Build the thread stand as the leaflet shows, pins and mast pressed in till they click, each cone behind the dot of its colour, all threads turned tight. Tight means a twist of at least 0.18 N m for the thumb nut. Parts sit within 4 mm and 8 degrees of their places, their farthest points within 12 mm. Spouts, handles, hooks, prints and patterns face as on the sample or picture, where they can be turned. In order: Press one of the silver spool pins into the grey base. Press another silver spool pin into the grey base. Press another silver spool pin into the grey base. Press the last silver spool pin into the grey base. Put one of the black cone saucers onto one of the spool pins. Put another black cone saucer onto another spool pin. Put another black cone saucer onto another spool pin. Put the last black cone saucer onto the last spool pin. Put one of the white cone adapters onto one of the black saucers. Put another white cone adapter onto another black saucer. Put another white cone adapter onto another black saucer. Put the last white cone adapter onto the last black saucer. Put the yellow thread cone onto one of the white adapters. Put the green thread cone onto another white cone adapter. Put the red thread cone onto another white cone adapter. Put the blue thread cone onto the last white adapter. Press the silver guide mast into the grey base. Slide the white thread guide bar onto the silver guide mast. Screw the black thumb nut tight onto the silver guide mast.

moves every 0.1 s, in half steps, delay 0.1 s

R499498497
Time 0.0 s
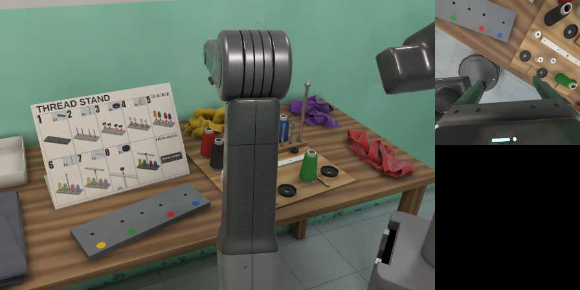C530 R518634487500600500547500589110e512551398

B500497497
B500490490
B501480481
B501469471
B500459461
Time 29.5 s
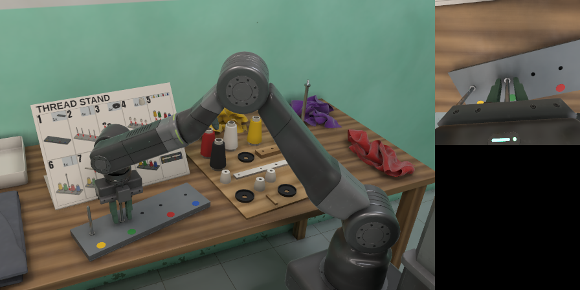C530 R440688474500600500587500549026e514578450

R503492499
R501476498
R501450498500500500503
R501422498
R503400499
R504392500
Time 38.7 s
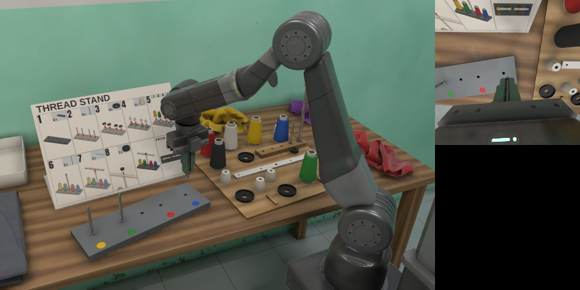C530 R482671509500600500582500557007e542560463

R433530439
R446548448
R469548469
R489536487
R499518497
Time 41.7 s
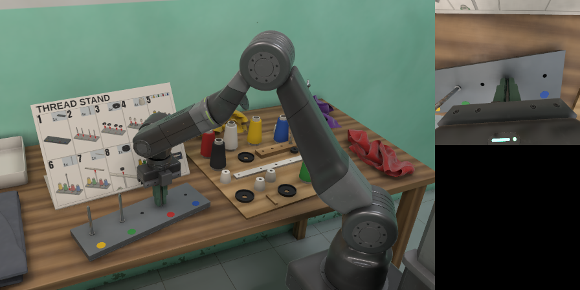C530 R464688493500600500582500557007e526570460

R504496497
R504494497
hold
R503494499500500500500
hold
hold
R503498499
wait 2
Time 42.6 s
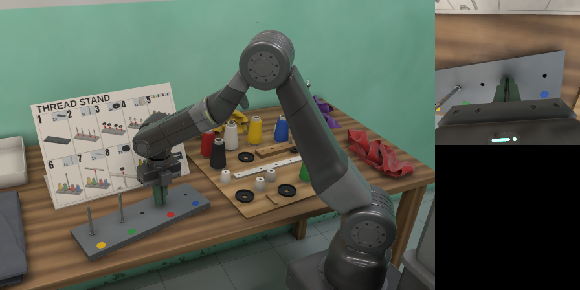C530 R464688493500600500582500557007e526569459

hold
R503498499500500500519
hold
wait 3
R501484498
R501464498
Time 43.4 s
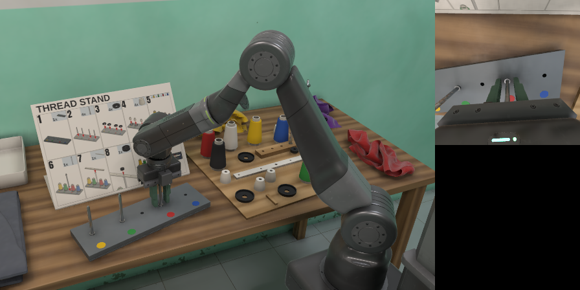C530 R464688493500600500582500557026e526569460

R503434499
R503408499500500500503
R503392499
R505390503
R521398516502502501500
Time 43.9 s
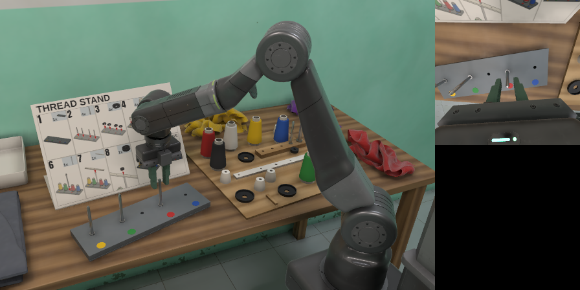C530 R464669493500600500582500557026e535563457

R539408533504504502500
R561436551505506503500
R576468566507508504500
R583492573509510505500
R584502575509510505500
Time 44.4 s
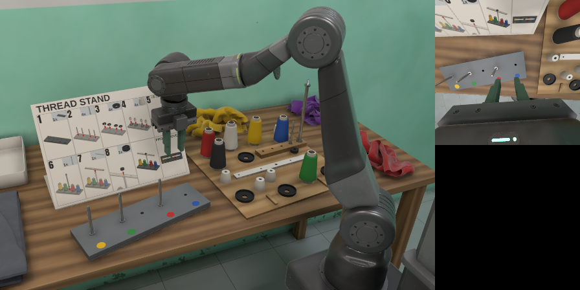C530 R475650503498600504585500553029e550556457

R585508574509510505500
R585508574511510506500
R585506574512510504500
R585506574510510503500
R584508575510510503500
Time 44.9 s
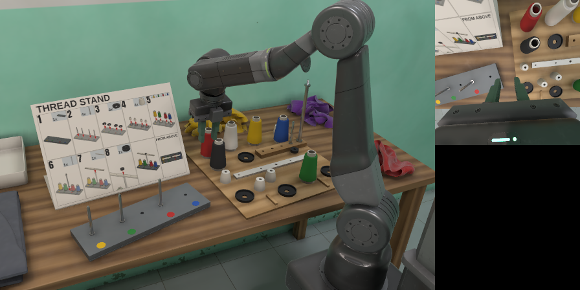C530 R495651521493599512589501546029e562552460

R586508576510510503500
R585506574510510503500
R585506574510512503500
R585506574510512503500
R585508574510510503500
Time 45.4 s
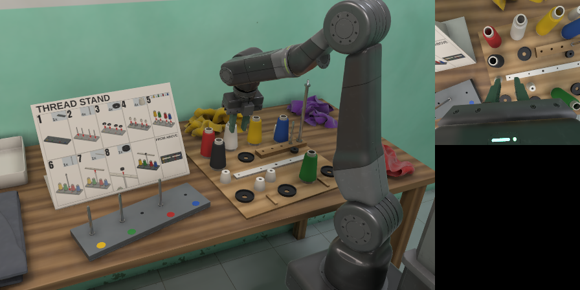C530 R520653544492597521593500536029e569551463

R585506574512510504500
R584506575512510502500
R584506575511510501500
R584506575511510501500
R585506574511510501500
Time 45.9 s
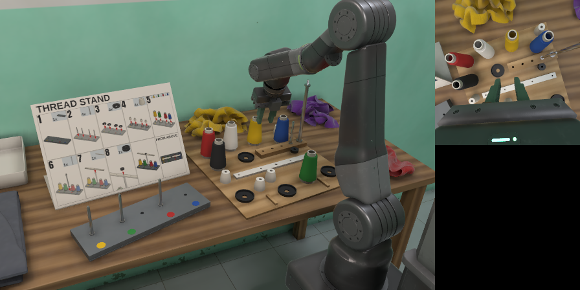C530 R543655564491595531596500528029e573552471

R585508574511510501500
R582512572510510503500
R577520567510510503500
R557524549509508500500
R533526527
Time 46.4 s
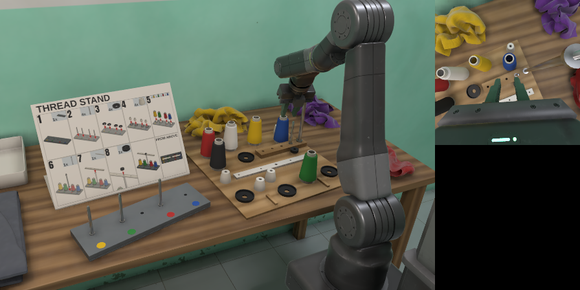C530 R565659584492591540598501519029e577556482

R513516509
R504506502
hold
hold
hold
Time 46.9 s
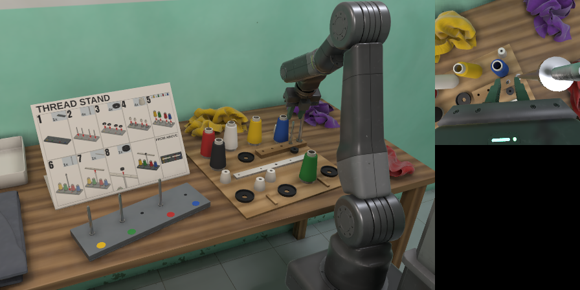C530 R569663588493591542599500517029e578557487

hold
R499498497
R497498496
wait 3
R501516498
R501534498
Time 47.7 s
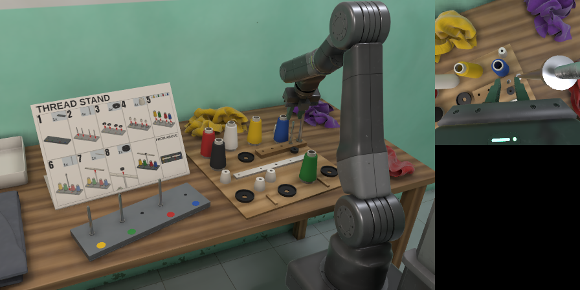C530 R569663587493591542599500517029e577557487

R501554498
R501564498
R501570498
R499568497
R499552497
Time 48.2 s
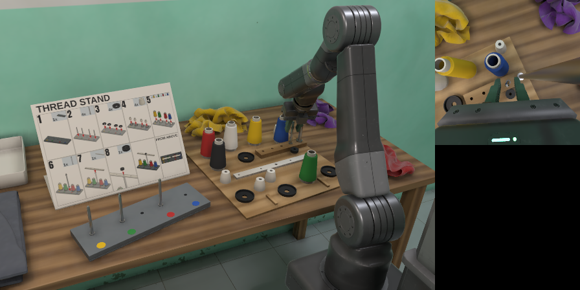C530 R569677587493591541599500517029e575562495

R499534497
R501516498
hold
hold
R499498497500500500471
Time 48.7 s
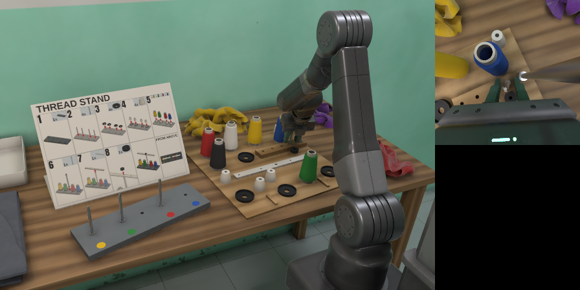C530 R569686587493591541599500517029e574565500

hold
hold
hold
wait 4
R500484500
R500468500
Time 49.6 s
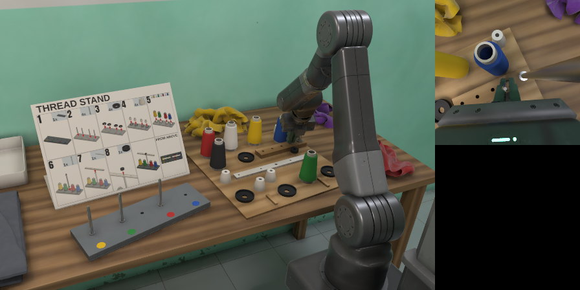C530 R569686587493591541599500517007e574565500

R499454497
R495448493
R477440476
R457440458
R437456441500498500500
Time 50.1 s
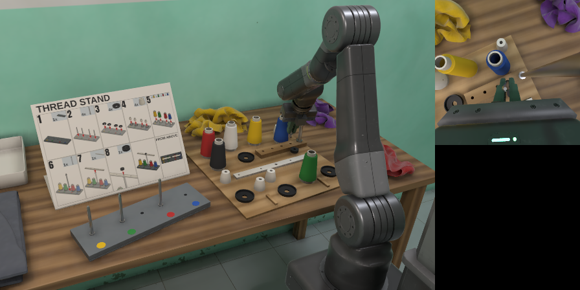C530 R567674585493591541599500517007e575560492

R425478432
R421494428500498500500
R421500428500496500500
R422502426
R422502426
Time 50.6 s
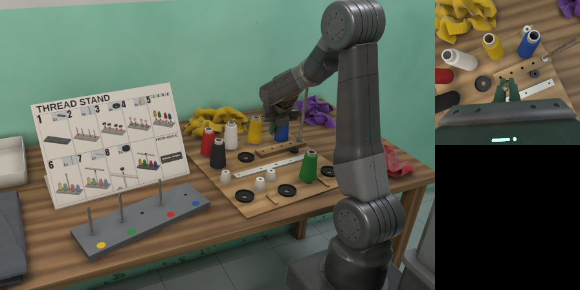C530 R548669568493591542598499519007e571555477

R419502427501498503500
R419502427499496502500
R421502428
R421502428500498500500
R421502428
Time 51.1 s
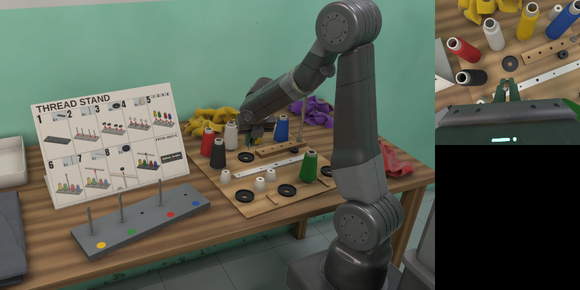C530 R526669549492591541598500521007e566553468

R422502426499496502500
R421502428
R421502428
R421502428500498500500
R423502428500496500500
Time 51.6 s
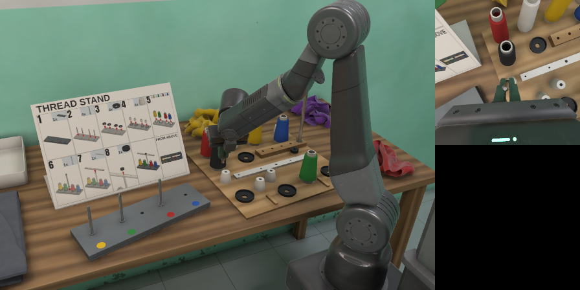C530 R505670529491590542597500522007e559553461

R423506428
R424512431499498502500
R431532438
R444548449499498502500
R467550468
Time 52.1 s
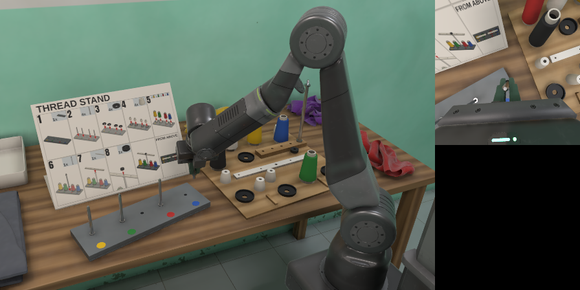C530 R486673512490590542597500524007e548556455

R489538487
R501520498
hold
hold
hold
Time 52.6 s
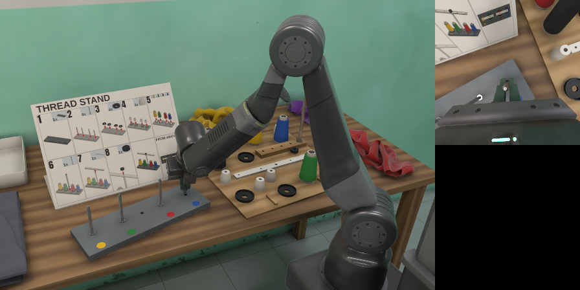C530 R480682506489590541597500525007e540560456

hold
hold
R504498502
R505498503
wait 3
R500506500
R500512500
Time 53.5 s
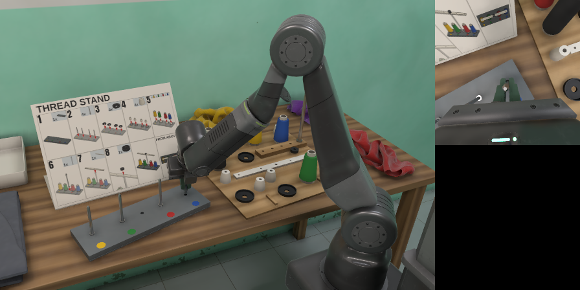C530 R480682507489590541597500525007e540560456

R502516501
R503516499
R503522499
R501528498
R503530499
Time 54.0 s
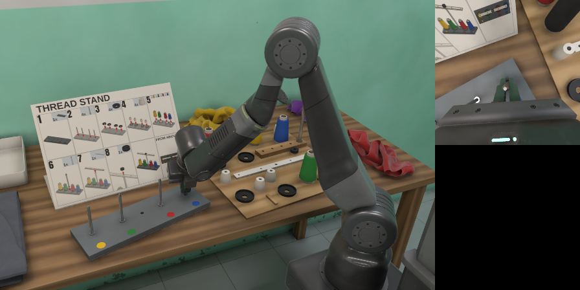C530 R480686507489590542597500525007e537562457

R502536501496498498500
R503528499
hold
hold
R503518499
R503510499
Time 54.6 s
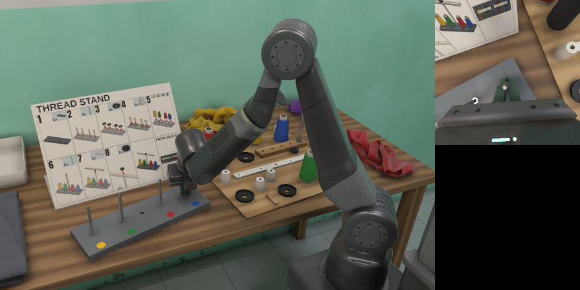C530 R480687507489590542597500526007e536563457

R503502499
R501496498
R501494498
hold
hold
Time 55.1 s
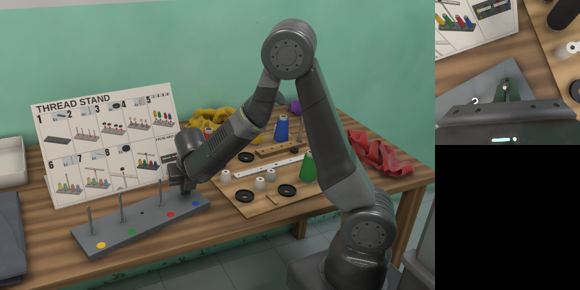C530 R480687507490591541597499525007e536562457

R503498499
hold
hold
hold
R503498499500500500519
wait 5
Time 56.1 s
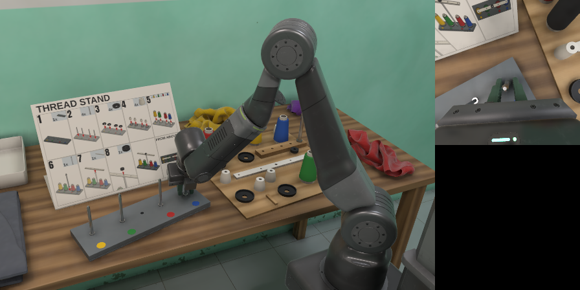C530 R480687507490591541597500526026e536562457

R503492499500500500540
R501476498500500500540
R500450500499500502525
R502420501
R513402500498500499500
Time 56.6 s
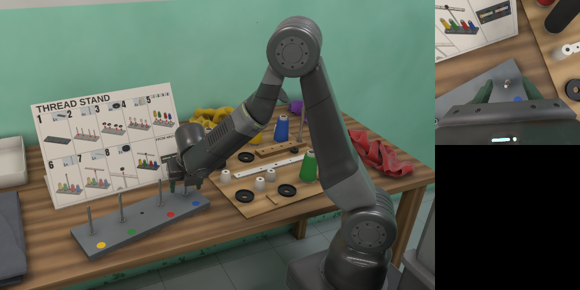C530 R480682507489591541597500526066e540560456

R536402501492500498500
R563424502484502496500
R588462505476502494500
R606496505471500491500
R613516505469500490500
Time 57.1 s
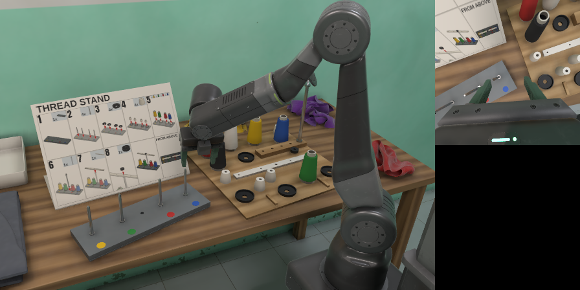C530 R492662507492595531597501525072e561552452

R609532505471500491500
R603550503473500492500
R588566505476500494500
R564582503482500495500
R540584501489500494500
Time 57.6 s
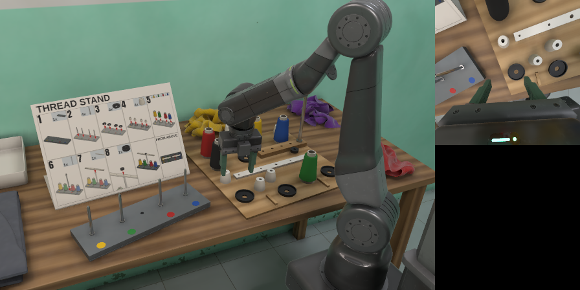C530 R519672508498600505597501526072e567550457

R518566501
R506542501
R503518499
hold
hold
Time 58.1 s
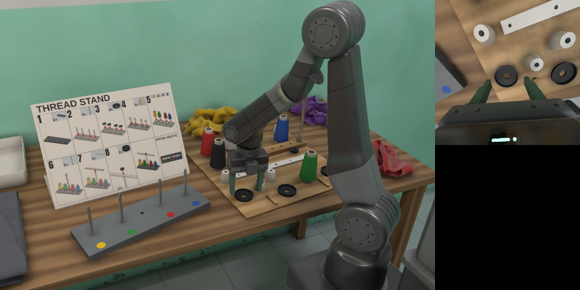C530 R525687509500600500597500526072e558554465

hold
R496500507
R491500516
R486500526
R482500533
